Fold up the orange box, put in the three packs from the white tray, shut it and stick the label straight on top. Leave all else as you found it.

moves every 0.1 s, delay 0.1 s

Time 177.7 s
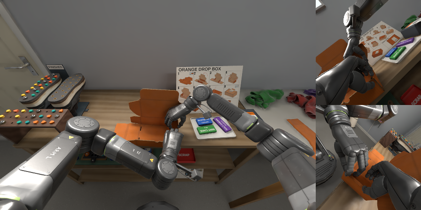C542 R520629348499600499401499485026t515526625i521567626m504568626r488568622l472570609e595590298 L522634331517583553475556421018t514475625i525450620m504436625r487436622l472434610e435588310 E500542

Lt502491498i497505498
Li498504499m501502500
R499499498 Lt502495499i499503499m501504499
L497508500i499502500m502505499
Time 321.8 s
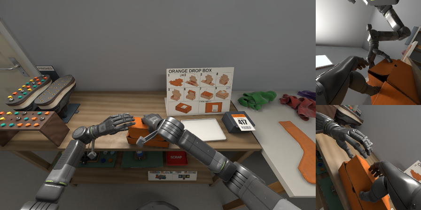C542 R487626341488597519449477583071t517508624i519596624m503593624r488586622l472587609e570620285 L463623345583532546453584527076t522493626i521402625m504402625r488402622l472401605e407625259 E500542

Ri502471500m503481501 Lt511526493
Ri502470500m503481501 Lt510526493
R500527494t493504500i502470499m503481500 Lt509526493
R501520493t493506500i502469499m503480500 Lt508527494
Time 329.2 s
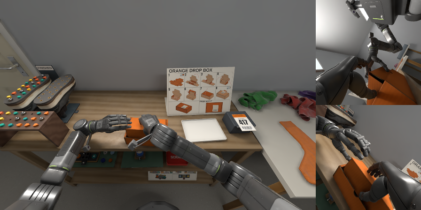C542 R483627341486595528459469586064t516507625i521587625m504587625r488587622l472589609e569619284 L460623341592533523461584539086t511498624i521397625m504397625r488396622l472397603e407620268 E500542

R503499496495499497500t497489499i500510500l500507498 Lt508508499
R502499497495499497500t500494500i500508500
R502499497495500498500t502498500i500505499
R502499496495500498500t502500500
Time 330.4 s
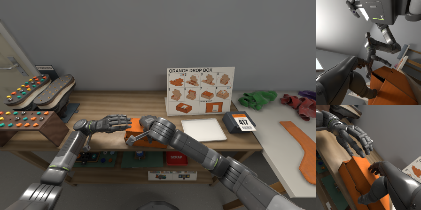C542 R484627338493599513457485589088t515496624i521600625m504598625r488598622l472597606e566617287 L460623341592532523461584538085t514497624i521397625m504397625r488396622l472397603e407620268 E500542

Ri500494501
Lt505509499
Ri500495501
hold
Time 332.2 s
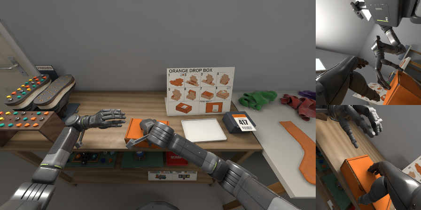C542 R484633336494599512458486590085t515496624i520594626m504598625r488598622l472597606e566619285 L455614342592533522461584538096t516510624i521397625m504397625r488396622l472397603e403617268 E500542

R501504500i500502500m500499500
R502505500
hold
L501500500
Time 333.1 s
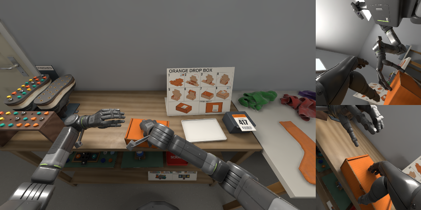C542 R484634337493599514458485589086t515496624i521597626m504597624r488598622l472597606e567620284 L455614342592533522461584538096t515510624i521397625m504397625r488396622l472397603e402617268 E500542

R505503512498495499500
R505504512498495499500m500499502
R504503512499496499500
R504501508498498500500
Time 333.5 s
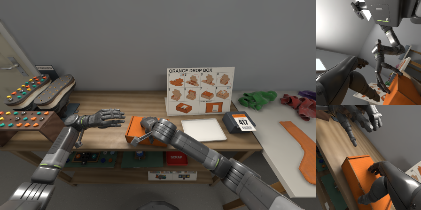C542 R485634341493599513452485586086t515496624i521597626m504597625r488598622l472597606e569618286 L455614342592533522461584538096t515510624i521397625m504397625r488396622l472397603e402617268 E500542

R503497503m500499501
R503489501
R502479501e499490512
R501471500
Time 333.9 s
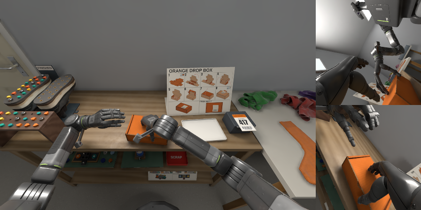C542 R486632343493599512450486586086t515496624i521597626m504597626r488598622l472597606e570616287 L455614342592533522461584538096t515510624i521397625m504397625r488396622l472397603e402617268 E500542

R501471499m500500499
R501481499
hold
hold
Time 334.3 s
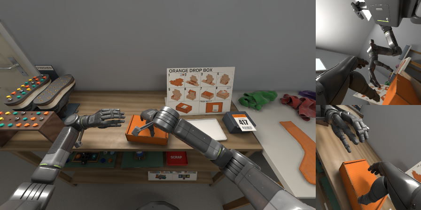C542 R486622343492599511451486586086t515496624i521597626m504597625r488598622l472597606e569612292 L455614342592533522461584538096t515510624i521397625m504397625r488396622l472397603e402617268 E500542

R501499499
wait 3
R501498498
hold
hold
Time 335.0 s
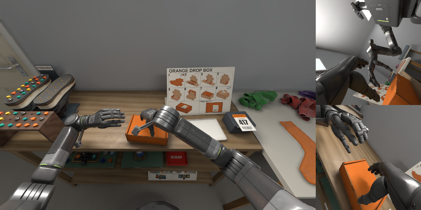C542 R486622343493599511450487586086t515496624i521597626m504597625r488598622l472597606e569612292 L455614342592533522461584538096t515510624i521397625m504397625r488396622l472397603e402617268 E500542

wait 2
Rt500499500i501501500m500501500r500499500
Rt500497500i501504500m500503500r500481498l501493502
Rt500494499i502507499m501506500r501455483l504465501
Rt500493499i502506499m502508500r502448459l506445481
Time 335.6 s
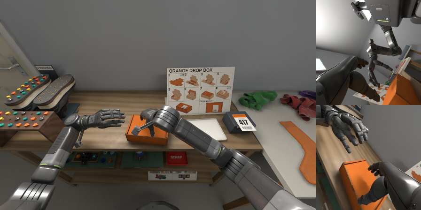C542 R486622343492599511450487586091t515494624i522601626m504599625r488584621l473591609e569612292 L455614342592533522461584538096t515510624i521397625m504397625r488396622l472397603e402617268 E500542

Rr502466450l505455457
Rr501488468l501481455
hold
Rr500500498
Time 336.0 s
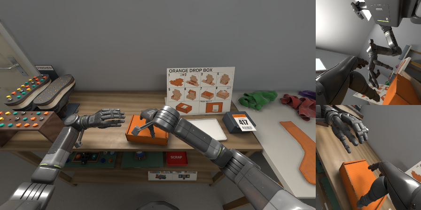C542 R486622343492599511451487586096t515488623i523604625m506606625r490540571l478538565e569612292 L455614342592533522461584538096t515510624i521397625m504397625r488396622l472397603e402617268 E500542

Rr501500498l500501497
R504496500501500500500t500508501i500496500m500496500r500501496l501500498 L501496500500500502500t500495500i500503500m500504500r500504500l500503502
R515487500503501501500t500514501i500491500m500491500 L502488501498499506500t500489500i500509500m500510500r500509500l500507504
R530481501507503502500t500515501i500490500m500488500 L504483504497498511500t500488501i500512500m500512500r500512500l500509504
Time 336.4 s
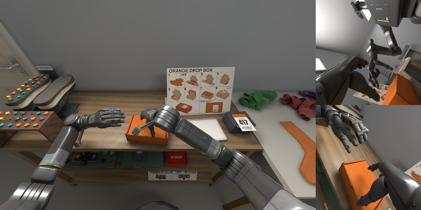C542 R487621343493599512451486586094t515493624i523600626m506603625r490540567l479539560e569612292 L455613342591534522460584537093t515508624i521400626m504399625r488399622l472399604e402617268 E500542

R547484501510505503500t500513500i501493499m500488500r500500499 L505488506495498518500i500511500m500512500r500512500l500510504
R559492502513506503500t500513500i501492499m500488500 L507496509494497522500t499493499i500512500m500512500r500512500l500511502e481479509
R566496503514507504500t500514500i500489500m500488500 L507501510493497525500t499491499i500511500m500512500r500512500l499511500
R566497503515507504500t500513500i500488500m500488500 L508502510493496525500t500491500i500511500m500512500r500512500l500509499
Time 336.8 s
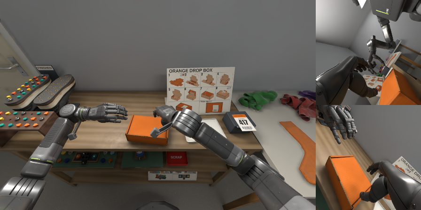C542 R505616345490596527457472586062t515511624i524588625m506587625r490540566l479539559e583613286 L456611345579557522439574530064t515494625i521416626m504416625r488415622l473415610e397612270 E500542

R565498502515507504500t500510500i500488500m500488500 L507502510493496525500t500490500i500512500m500512500r500512500l500510500
R565499501516507504500t500509500i500488500m500488500 L508503511492496525500t500489500i500505500m500505500r500505500l500506500
R565500500516508504500t500498500i500498500m500498500e549486442 L508503511492497525500t500490500i500506500m500505500r500505500l500505500
R565501500517508505500t501511497i499494499m500494498r500500498l500500499e542484440 L508503511493497525500t500496499i500505499r500504500
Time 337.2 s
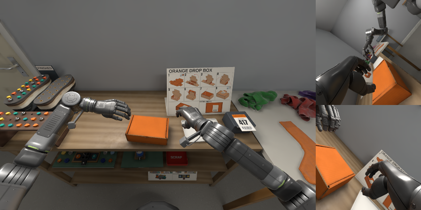C542 R531615347488587547468452581034t515524624i524573626m506572625r490540566l479539559e605611267 L458614349554582517416551519039t515481625i521427626m504427625r488427622l473426609e392603276 E500542

R564501500517508505500t500501500i500496500m500496500r501500500l500500501 L508503510493497525500t500501500i500501500m500501500r500501500
R564502498517508505500t500502500r500500501l500500501 L508504511493497525500t500497500i500501500m500501500r500501500
R563504495517508504500t500501500i500498500m500499500r500500501 L508504511493497525500t501485497i500507499m500504499
R562508490516507504500t502520495i499490498m500491497r500500498l500501498 L508505511493497524500t500499500i500501500m500501500
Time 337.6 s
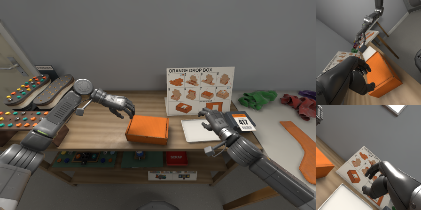C542 R556615347488573567480432571027t515526624i524569625m506569625r490540566l479539560e619605243 L460616354523597510403521512032t515477624i521431625m504430625r488429622l473428609e394595287 E500542

R559513483514507504500t500500501i500499500m500499500r500500499l501500500 L508505510494497523500t500502500
R558517477512507503500l500500501 L506504509495497520500
R558520474511507503500r500500501l500500501 L505503507495497517500
R558520476510506503500 L503503505496498513500
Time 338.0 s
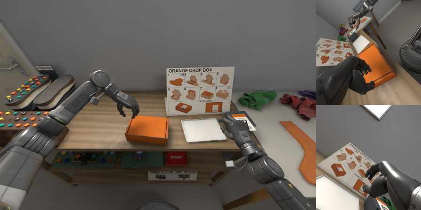C542 R579620341492559580489420558023t515529624i524567625m506567625r490540565l479539560e610612217 L461618357492600501401492507030t515476624i521431625m504431625r488430622l473428609e401588298 E500542

R559519484509505503500 L502501503
R558517492508504502500
R555515500507503502500
R549512503506503501500
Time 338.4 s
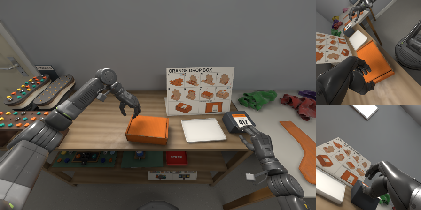C542 R603627336495549587495413549025t515527625i524567625m506567625r490540566l479539560e594620207 L462619358484599498402484507030t515476624i521431625m504431625r488430622l473428609e406585302 E500542

R540510504505503501500
R530507503503502501500
R516503502502501501500
hold
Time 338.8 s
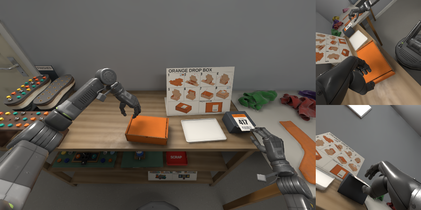C542 R618631337496544590498410544025t515527625i524567625m506567625r490540566l479539560e593624213 L462619358484599499401484507030t515476624i521431625m504431625r488430622l473428609e406585301 E500542

hold
hold
hold
hold
R498499500 L498500500
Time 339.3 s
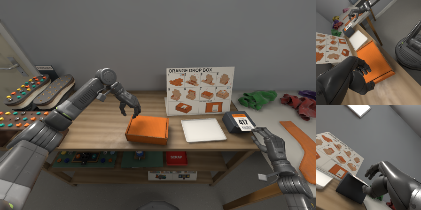C542 R618631337497543590499410543025t515527625i524567625m506567625r490540566l479539560e593624214 L462619358484599499401484507030t515476624i521431625m504431625r488430622l473428609e406585301 E500542

R498499501
hold
R499499500
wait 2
R499500509
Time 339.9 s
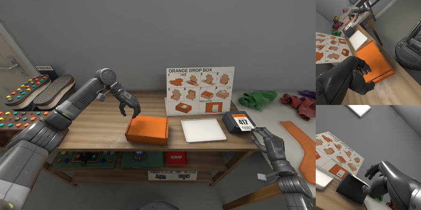C542 R618631337497543590499410543025t515527625i524567625m506567625r490540566l479539560e593624214 L461619358484599499401484507030t515476624i521431625m504431625r488430622l473428609e406585301 E500542

R498501518
R498501524500500499500
R498502521
R499501514
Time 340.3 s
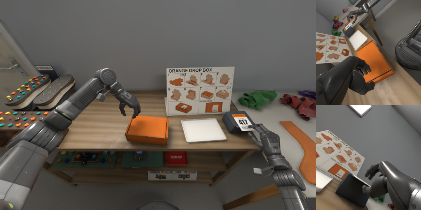C542 R618632344497543590498410543025t515527625i524567625m506567625r490540566l479539560e594625219 L461619358484599499401484507030t515476624i521431625m504431625r488430622l473428609e406585301 E500542

hold
hold
hold
hold
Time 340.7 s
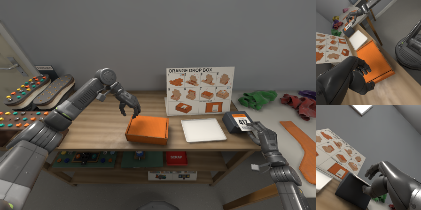C542 R618632347497544590498410543025t515527625i524567625m506567625r490540566l479539560e594625222 L461619358484599499401484507030t515476624i521431625m504431625r488430622l473428609e406585301 E500542

Rt500505500i500497500m500498500
Rt500507500i500495500m500496500
Ri500495500m500496500
Rt500506500i500495500m500495500
Rt500505500i500495500m500495500
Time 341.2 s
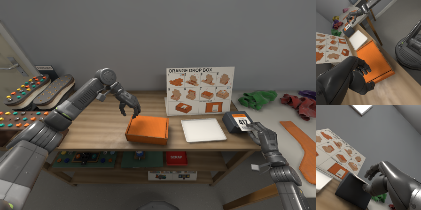C542 R618632346497544590498410544016t515533625i524563625m506564625r490540566l479539560e594625222 L461619358484599499401484507030t515476624i521431625m504431625r488430622l473428609e406585301 E500542

Rt500505500i500495500m500495500
Rt500506500i500495500m500495500
Rt500506500i500494500m500495500
Ri500494500m500495500
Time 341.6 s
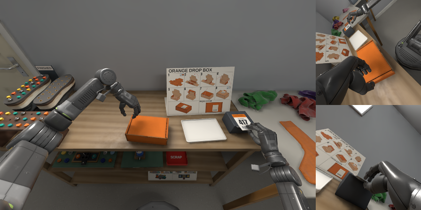C542 R618632346497544590498410544003t515539625i524557626m506558625r490540566l479539560e594625222 L461619358484599499401484507030t515476624i521431625m504431625r488430622l473428609e406585301 E500542

Ri500497500m500495500
Rt500505498i499497499m500499499
R499499500t501512495i498495497m500497497r500500498l500500498
Rt502518492i498492496m500494496r500500497
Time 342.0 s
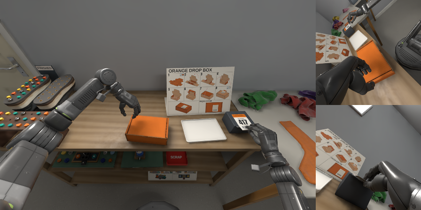C542 R618632346497543590498410543000t515541625i524554626m506554626r490540566l479539560e594625222 L461619358484599499401484507030t515476624i521431625m504431625r488430622l473428609e406585301 E500542

Rt502518493i498490496m499493496l501500497
Rt502516493r500500497
Rr500500497l501501498
Rm500493497r500500497l501500498
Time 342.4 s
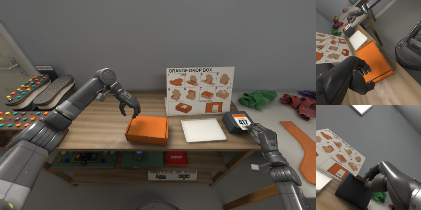C542 R618632347497543590498410543000t515543624i524554626m506554625r490540563l479539557e594625222 L461619358484599499401484507030t515476624i521431625m504431625r488430622l473428609e406585301 E500542

Rr500500497l500500498
hold
Rr500501497l500500498
hold
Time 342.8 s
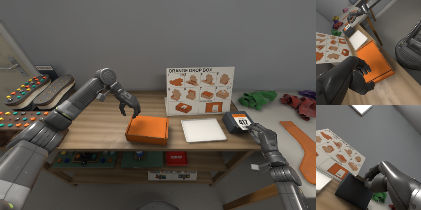C542 R618632347497543590498410543000t515543624i524554626m506554625r491540559l479540554e594625222 L461619358484599498401484507030t515476624i521431625m504431625r488430622l473428609e406585301 E500542

Rl500501498
hold
Rt502516494r499501499
hold
Rr499502499l500501499e508494497
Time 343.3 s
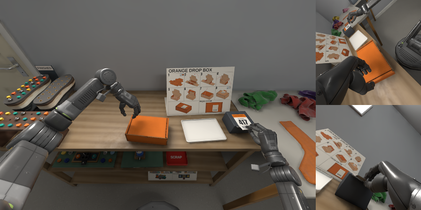C542 R618632347497543590498410543000t515543624i524554626m506554625r490541557l478541552e594625222 L461619358484599499401484507030t515476624i521431625m504431625r488430622l473428609e406585301 E500542

Re514490495
Re517488495
Re516489496
Re516488496
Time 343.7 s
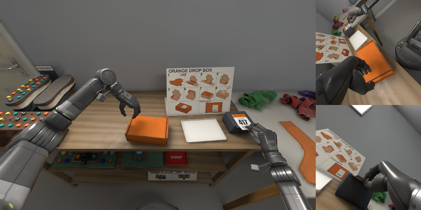C542 R617632347497543590498410543000t515543624i524554626m506554625r490543556l478542551e598623221 L461619358484599499401484507030t515476624i521431625m504431625r488430622l473428609e406585301 E500542

Re516488497
Re515488498
Re515488498
Re515487499
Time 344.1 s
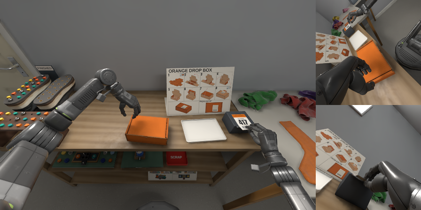C542 R617632347497543590498410543000t515543624i524554626m506554625r490543556l478542551e604618220 L461619358484599498401484507030t515476624i521431625m504431625r488430622l473428609e406585301 E500542

Re515487499
Re515486500
Re516485501
Re516484502
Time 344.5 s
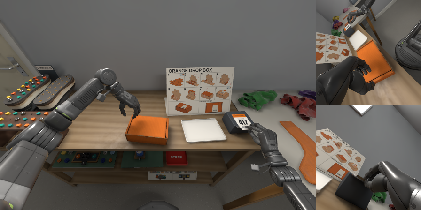C542 R617632347497543590498410543000t515543624i524554626m506554625r490543556l478542551e610613220 L461619358484599499401484507030t515476624i521431625m504431625r488430622l473428609e406585301 E500542

Re516483503
Re516482504
Re517481505
Re517480507
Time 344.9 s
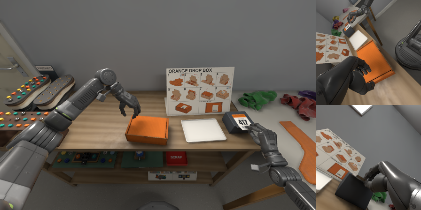C542 R617632347497543590498410543000t515543624i524554626m506554625r490543556l478542551e616607221 L461619358484599499401484507030t515476624i521431625m504431625r488430622l473428609e405585301 E500542

Re517479508
Re517477510
Re517476512
Re516476514
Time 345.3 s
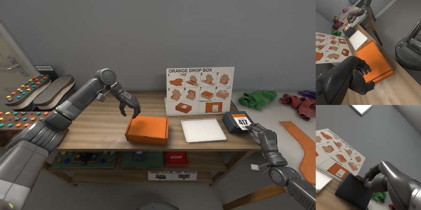C542 R617632347497543590498410543000t515543624i524554626m506554625r490543556l478542551e623599225 L461619358484599498401484507030t515476624i521431625m504431625r488430622l473428609e405585301 E500542

Re514477515
Re513476516
R499499499499500500500e511478516
Re509480515
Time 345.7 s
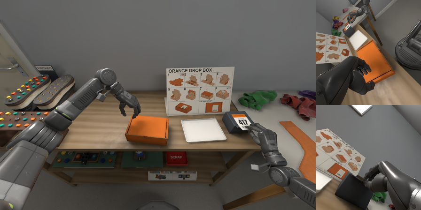C542 R617632347497543590498410543000t516543624i524554626m506554625r490543556l478542551e628589231 L461619358484599499401484507030t515476624i521431625m504431625r488430622l473428609e405585301 E500542

Re507483515
Re506484515
R498493499e506483512 L500500499
R497480498501500500500e507478506 L502499499
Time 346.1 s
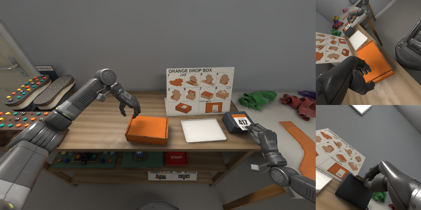C542 R617632347497544590498410544000t516543624i524554626m506554625r490543556l478542551e631583236 L461619358484599499401484507030t515476624i521431625m504431625r488430622l473428609e405585301 E500542

R494466495504500500500e508472501 L502499499
R486457490508500500500 L501498498
R476459488511500500500
R463472489510501500500
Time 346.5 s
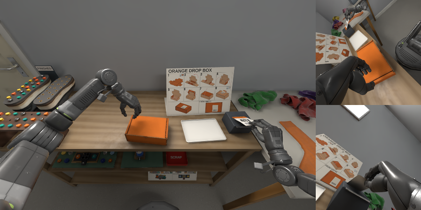C542 R614620344497538593499407538000t515543624i524553626m506554625r490543556l478542551e634573238 L462619358484599499401484507030t515476624i521431625m504431625r488430622l473428609e406585301 E500542

R454483491508501500500 L499500500
R449493493505502500500
R448497495504502500500
R446499495504503500500
